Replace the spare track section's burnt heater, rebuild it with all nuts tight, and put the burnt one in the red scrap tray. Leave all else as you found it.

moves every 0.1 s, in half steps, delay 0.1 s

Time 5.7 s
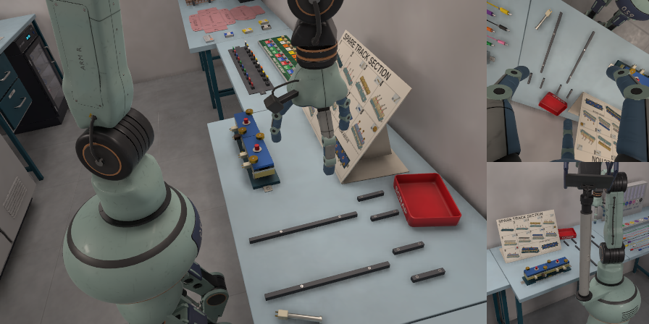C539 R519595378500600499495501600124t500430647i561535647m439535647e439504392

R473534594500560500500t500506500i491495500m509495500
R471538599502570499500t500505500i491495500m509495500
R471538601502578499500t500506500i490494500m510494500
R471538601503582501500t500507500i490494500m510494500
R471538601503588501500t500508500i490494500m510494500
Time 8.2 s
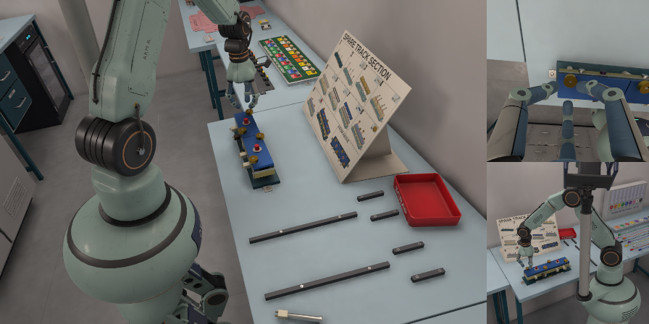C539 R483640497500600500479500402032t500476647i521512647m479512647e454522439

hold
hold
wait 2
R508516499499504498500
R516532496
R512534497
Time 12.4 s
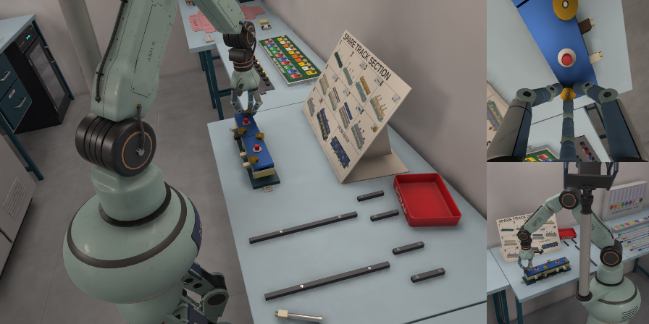C539 R485647497500600499414500551019t500483646i515509646m485509646e457525442

R500498500500388500500
R502498499500390500500m518488489
R502498499500390500500
R500498500502388499500
R500498500502396499500
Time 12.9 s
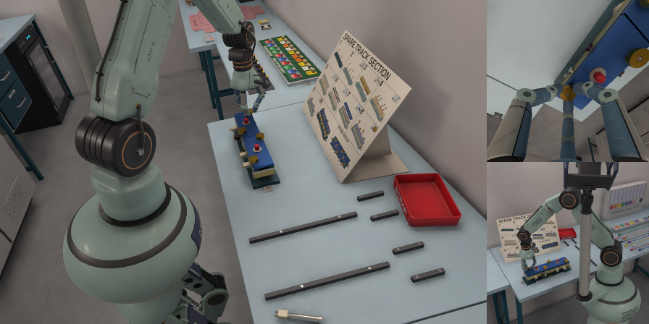C539 R485647497500600499414500449019t500483646i515509646m485509646e457525442

R500498500500438500500
R500498500500478500500
Rt500514493i485488491m515489491
Rt500512494i488489492m512490493
Ri488489493
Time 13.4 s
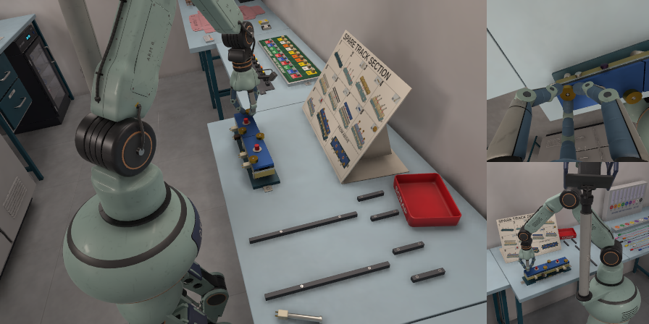C539 R485647497501600500439501421019t500482646i516508646m485509646e457525442

hold
R501498502500508500500t500506498i494495497m506495497
R501498502500520500500t500501500i499500500m501500500
R502500499500548500500t500498500i501501500m498501500
R502500499500586500500t500496500i503502500m496501500
R500500500498608501500i503502499
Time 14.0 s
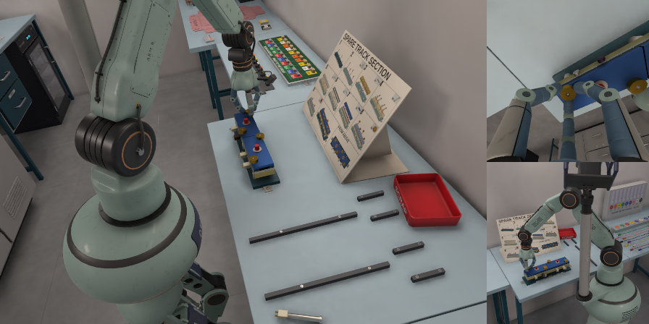C539 R485647497501600500414501449025t500480647i518509647m482511647e457525442

R500500500498614501500
R500500500500614500500t500499500i501501500
R500500500500616500500t500499500
R500500500500618500500
R500500500500614500500
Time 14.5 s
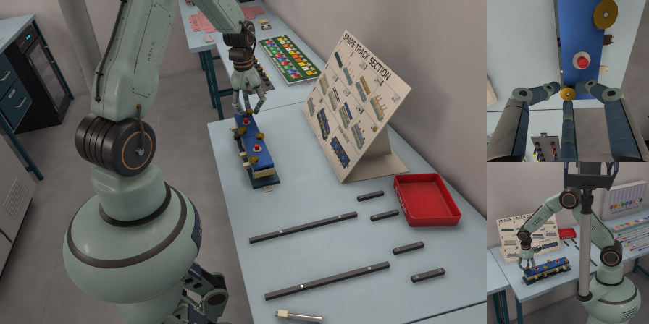C539 R485647497500600499416500554029t500477647i520511646m481511647e457525442

R502500499500614500500
R502500499500614500500m499500500
R500500500500618500500
R500500500500616500500
R500500500500616500500
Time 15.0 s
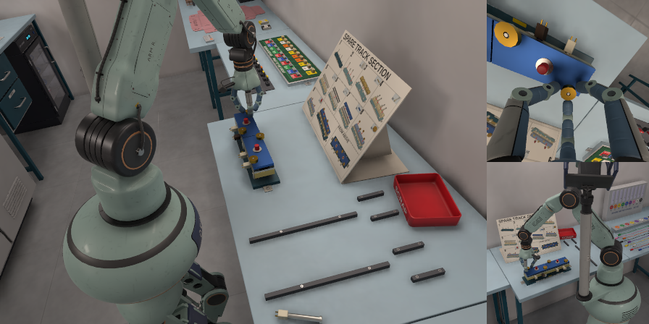C539 R485647497499600500509500600030t500477647i520511646m480511647e457525441

R500500500500616500500
R500500500500616500500
R499500498500616500500
R499500498500616500500
R500500500500614500500
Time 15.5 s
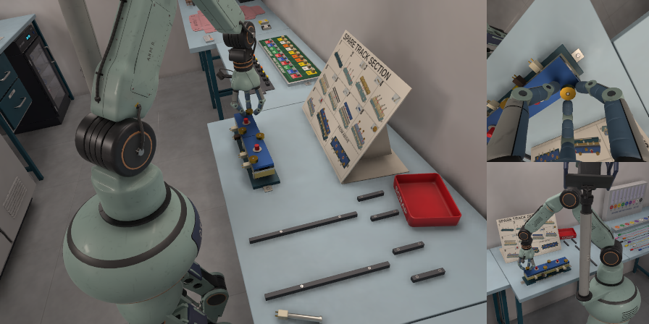C539 R485647497500600501593500537030t500477647i520511646m480511647e457524441

R500500500500616500500
R500500500500616500500
R500500500500616500500
R500500500500616500500
R500500500500616500500
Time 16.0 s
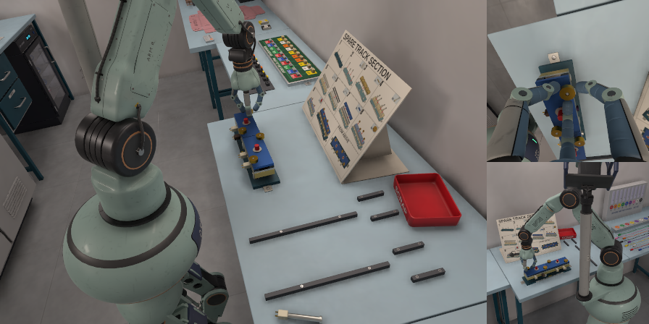C539 R485647497500600501575500434030t500477647i520511646m480511647e457524441

R500500500500616500500
R500500500500616500500
R500500500500618500500
R500500500500590500500
R500500500500542500500
